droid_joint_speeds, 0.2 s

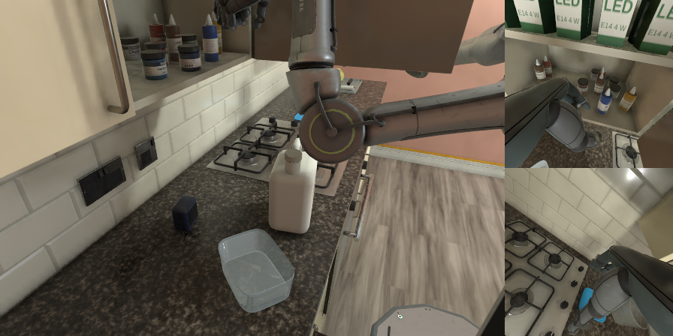R joints 40 55 98 52 -97 18, 688 -496 336, 0 0 -100, 100 0 0, 114, tips 18 -13 147, 25 124 148, 5 125 149, -15 125 145, -33 123 122. L joints 67 30 104 36 -112 73, 751 207 550, 31 -57 -76, -88 -47 0, 34, tips 18 -20 148, 18 -91 149, 7 -52 89, -12 -48 79, -26 -46 71. Torso joints 893. Camera 405 900 624, 36 -78 -50, -91 -41 -1

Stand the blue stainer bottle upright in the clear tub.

[0.00, 0.00, 0.00, 0.00, 0.00, 0.00, 0.00, 0.000, 0.000, 0.000, 0.000, 0.000, 0.000, 0.000, 0.000, 0.000, 0.000, 0.000, 0.000, 0.000, 0.000, 0.000, 0.07, -0.26, -0.35, -0.53, 0.17, -0.11, 0.70, 0.000, 0.000, 0.000, 0.000, 0.000, 0.000, 0.000, 0.000, 0.000, 0.000, 0.000, 0.000, 0.000, 0.000, 0.000, 0.000]
